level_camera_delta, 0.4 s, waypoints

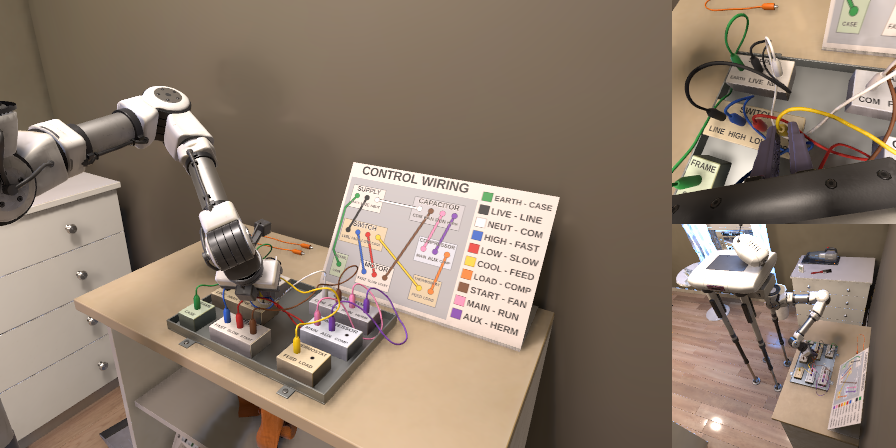R -149 493 814, 8 77 63, 99 -1 -12, 12. Base. Camera 560, 0 39 92, 100 -1 0

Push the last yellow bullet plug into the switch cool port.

R500505500500500500489 B500500500
